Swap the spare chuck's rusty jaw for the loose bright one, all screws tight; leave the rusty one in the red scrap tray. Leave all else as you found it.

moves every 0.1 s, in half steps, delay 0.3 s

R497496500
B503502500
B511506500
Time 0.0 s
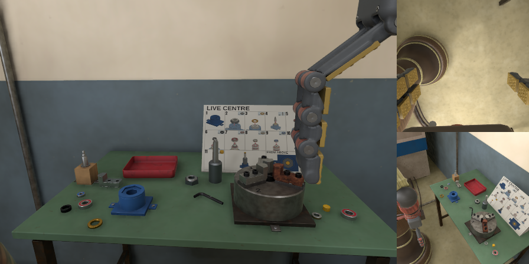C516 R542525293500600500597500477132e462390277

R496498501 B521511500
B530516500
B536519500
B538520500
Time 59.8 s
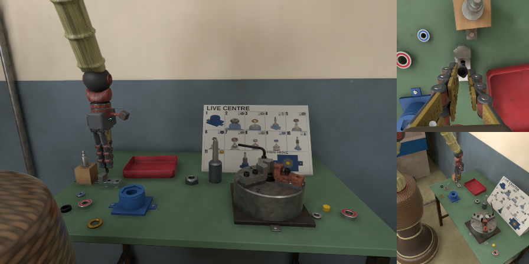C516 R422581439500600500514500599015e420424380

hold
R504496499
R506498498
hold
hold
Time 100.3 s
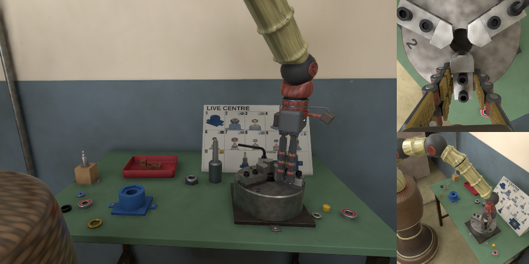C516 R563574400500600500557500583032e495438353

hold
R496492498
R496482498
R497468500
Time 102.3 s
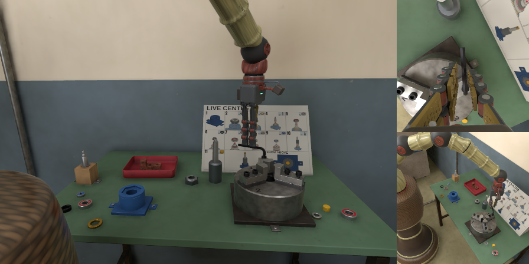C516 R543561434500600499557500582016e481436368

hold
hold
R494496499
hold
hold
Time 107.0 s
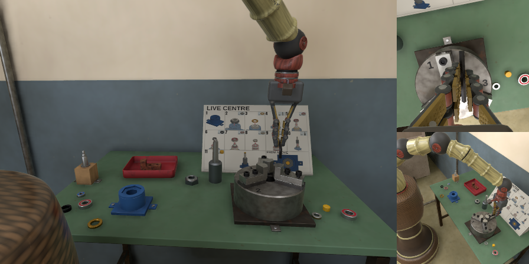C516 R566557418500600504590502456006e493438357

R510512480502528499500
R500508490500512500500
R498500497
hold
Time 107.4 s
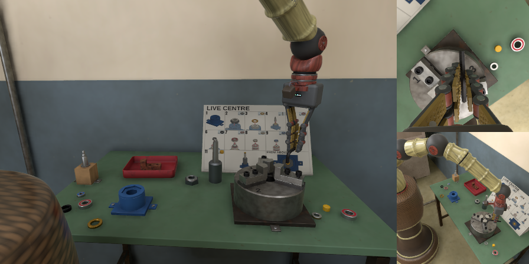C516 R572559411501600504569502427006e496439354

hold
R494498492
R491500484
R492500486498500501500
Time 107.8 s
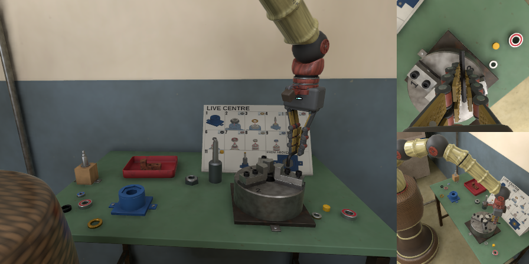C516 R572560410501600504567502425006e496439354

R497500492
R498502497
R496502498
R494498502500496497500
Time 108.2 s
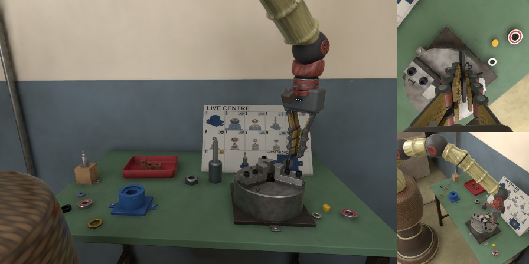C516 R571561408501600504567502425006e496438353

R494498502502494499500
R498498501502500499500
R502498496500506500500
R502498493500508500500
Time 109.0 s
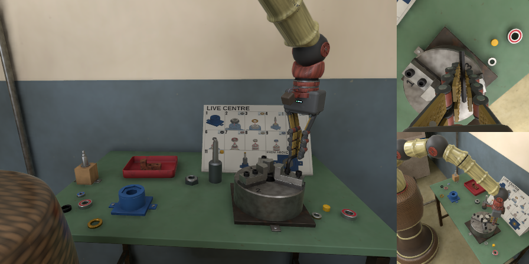C516 R572562408501600503564502423006e496439353

R496498501
R497498500498500501500
hold
hold
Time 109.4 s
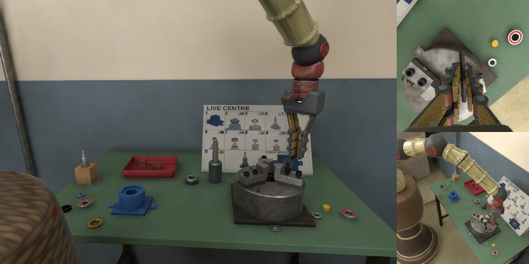C516 R571562408501600504566502425006e496438353

hold
R496498498502500499500
R498500497502504499500
R501498492502516499500
R503496488500530500500
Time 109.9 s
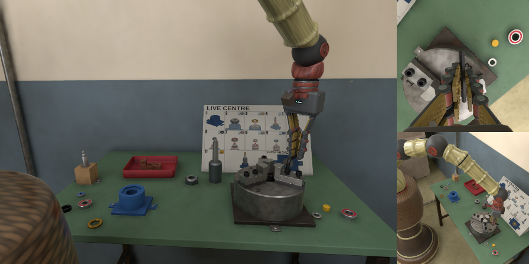C516 R571563408501600504566502425006e496439353

R506496485500538500500
R505496484500540500500
R502496483500540500500
R502496483499538498500
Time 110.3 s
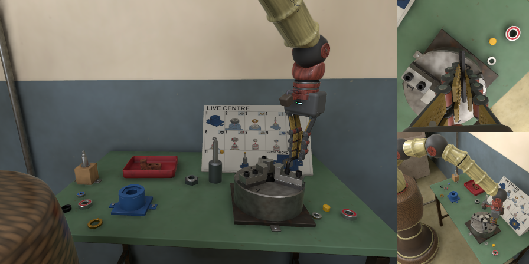C516 R572563406503600504555502416006e496438352

R501496484497534500500
R500496487498530501500
R500498493498516504500
R499498498499500506516
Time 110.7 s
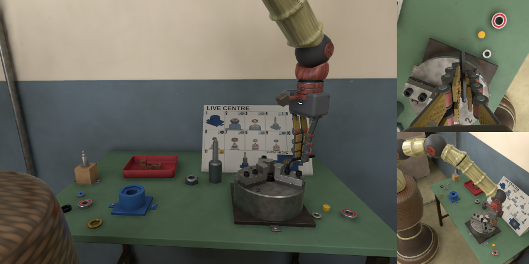C516 R574563403504600503528502404006e496437351

R497498500
hold
R496496498500500500500
hold
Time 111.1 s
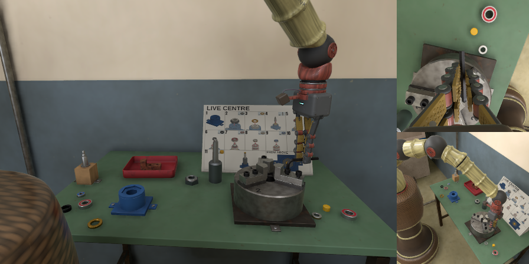C516 R574563402501600502520502402006e498439351

hold
hold
hold
R497480500498500501500
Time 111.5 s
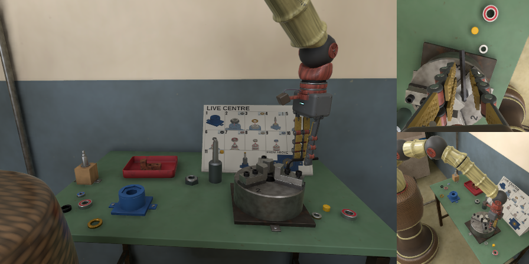C516 R574563402501600502520502402022e498439351

R496466498496500501500
R497464502496500501500
R490474507498500501477
R481486522
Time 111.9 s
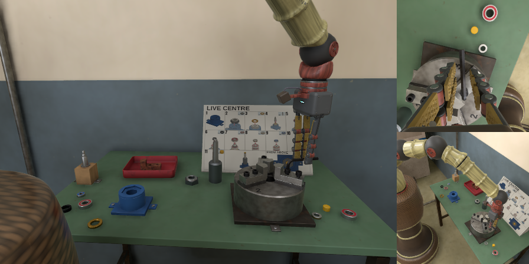C516 R574560402501600501520501402022e497438351

R472496533
R473502535
R477510527
R488522511
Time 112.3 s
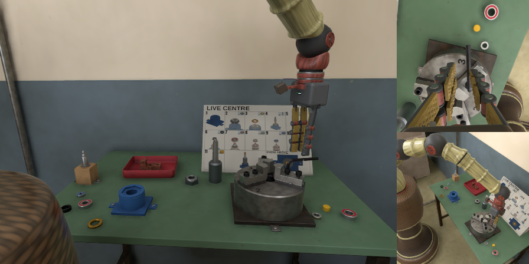C516 R571557407500600500520500402022e495437353

R496530498
R501520494
hold
hold
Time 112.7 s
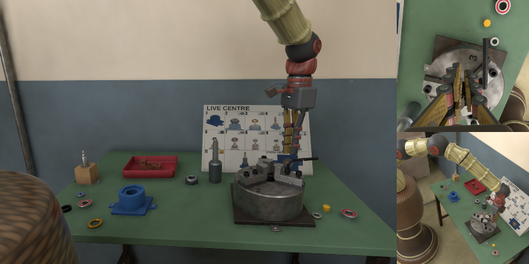C516 R569563410500600499520500402000e495440356

hold
hold
hold
R514498482
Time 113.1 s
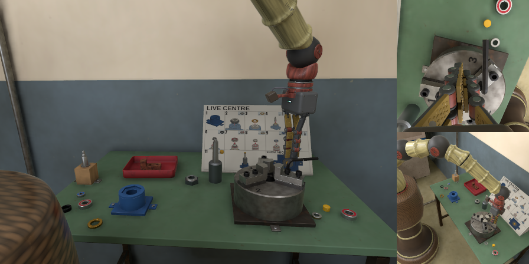C516 R569563410500600500520500402000e495441356

R528498464
R528498444
R513496430
R480496416
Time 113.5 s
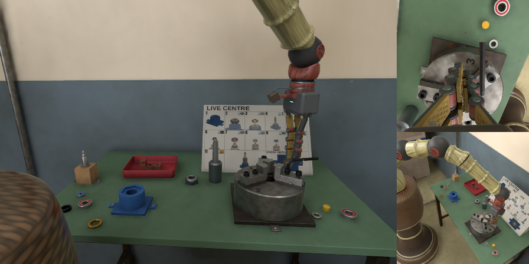C516 R572564407500600500520500402000e497441354

R447494415
R414494444
R396494488
R404498539
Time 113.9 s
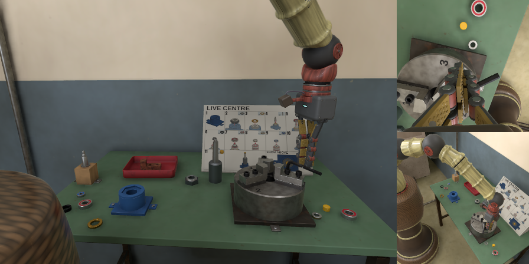C516 R569564390500600501520501402000e496432345

R430500577
R477500599
R522500600
R568496571
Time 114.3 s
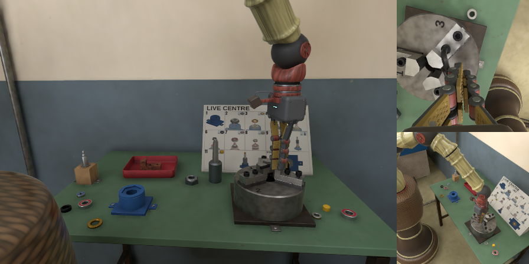C516 R550564399501600500520500402000e486425349

R594496532
R598494482
R582494439
R542494406
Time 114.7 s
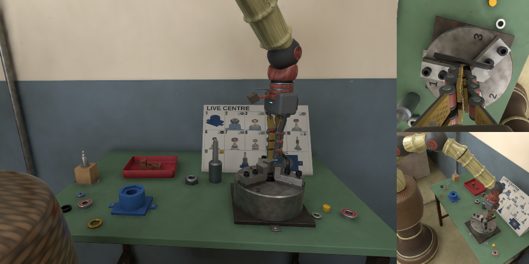C516 R563564412500600499520499402000e493438357

R500494396
R448494409
R413496440
R396498490
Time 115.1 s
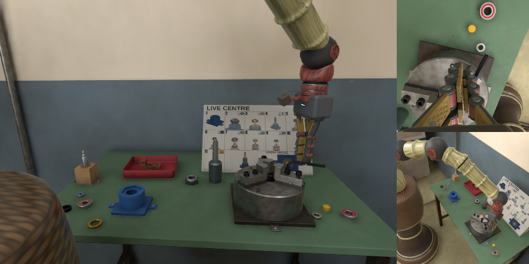C516 R573564395499600500520500402000e498437348

R402498536
R433498577
R471500599
R523498598
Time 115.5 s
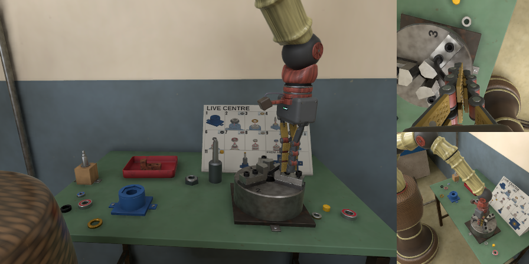C516 R552564393501600500520500402000e488425346

R564496577
R594494532
R599496486
R581496438
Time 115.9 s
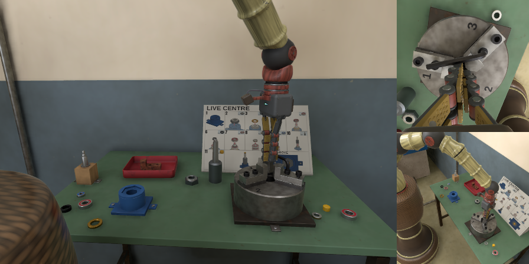C516 R557564411500600499520499402000e490435356

R548494407
R496494398
R451494407
R414496442
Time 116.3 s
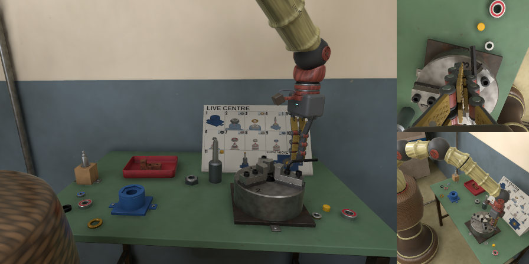C516 R574565401499600500520500402000e498441351

R396496485
R402498536
R428500574
R474498596
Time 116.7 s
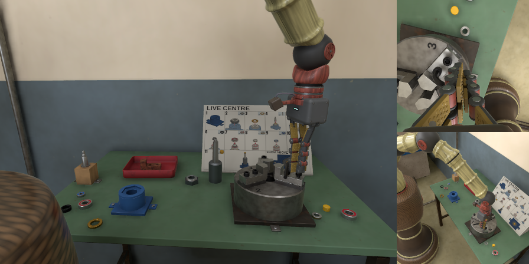C516 R559564388500600501520501402000e490427345

R520498600
R564496577
R590498538
R598494484
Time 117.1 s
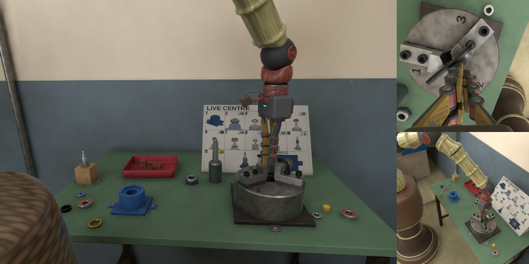C516 R552565407500600499520499402000e487431354

R586494441
R546492408
R502494396
R452494409
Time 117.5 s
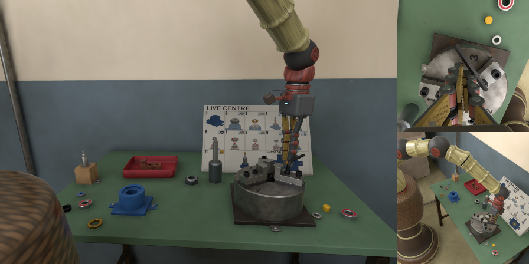C516 R572565407499600499520500402000e497442354

R415496436
R396496485
R399498532
R430498574
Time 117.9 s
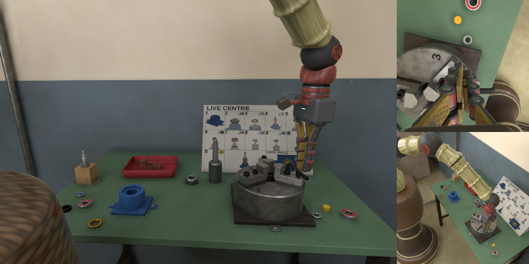C516 R565565388500600501520501402000e493430344

R468498598
R520498597
R560500577
R577498540
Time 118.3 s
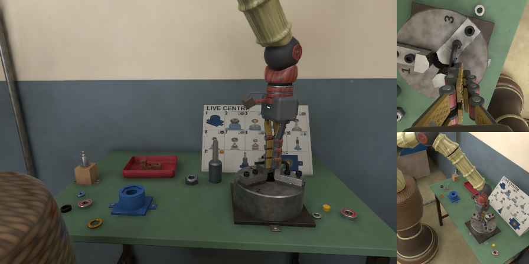C516 R550564401501600500520500402000e486428352

R574496505
R556494485
R539492479
R523496480
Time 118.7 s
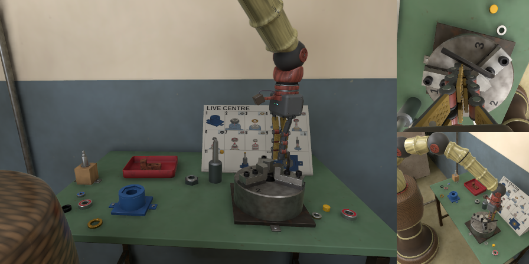C516 R565566412499600499520499402000e494440357

R518496481
R515496484
R514496485
R512496489
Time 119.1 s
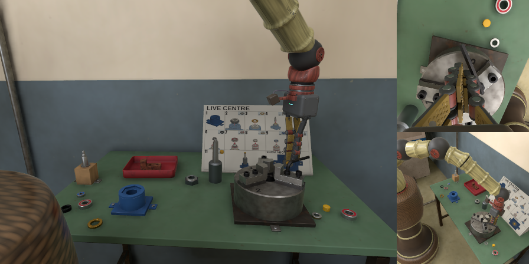C516 R570565409499600500520500402000e497443355

hold
hold
R506496491
hold
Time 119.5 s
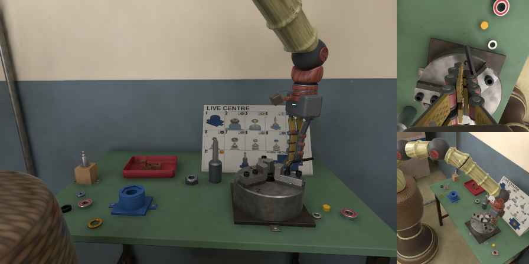C516 R571565408499600500520501402000e497443354

hold
R495498506
R489494518499500498517
R489484518499494498500
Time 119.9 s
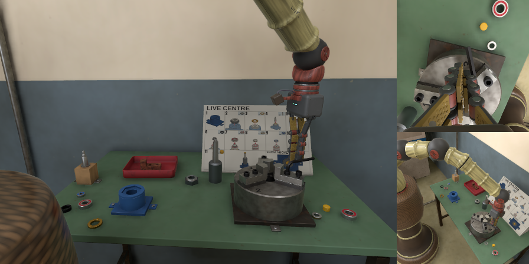C516 R572565408499600501520501402000e497443354

R492474506499486498500
R500472487500472500500
R508476474500462500500
R511486472502470499500
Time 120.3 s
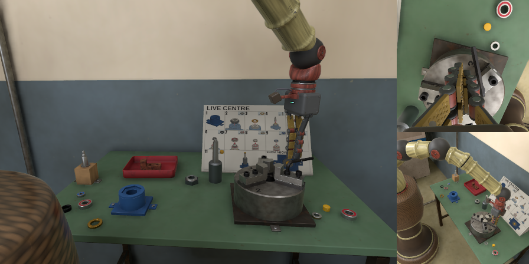C516 R571563411500600500524500403000e496442356

R509496478500484500500
R503498488500494500500
hold
hold
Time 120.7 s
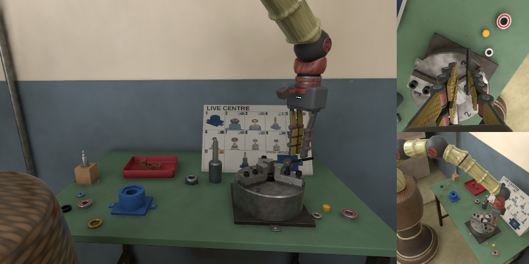C516 R573560406500600500544500410017e497440353

R496496498
hold
R499504496500506500500
R500514493500514500500
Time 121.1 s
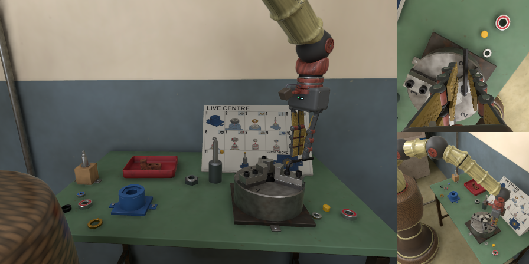C516 R573560406500600500545500410017e497440353

R500518493
R499516496500504500500
Re510506510
hold
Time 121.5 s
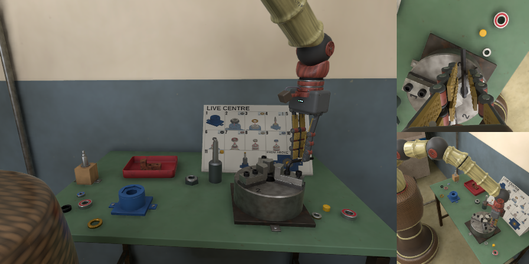C516 R573563405500600500539500408017e498442353

R497496500
R496498498500500500483
R496496498
hold
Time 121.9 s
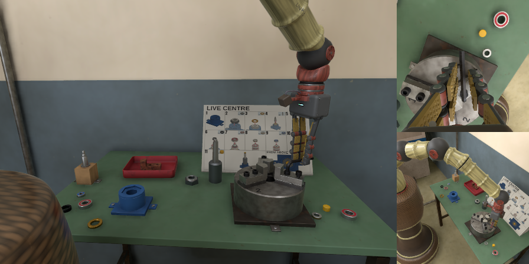C516 R574565405500600500539500408017e498442353

hold
hold
hold
hold
hold
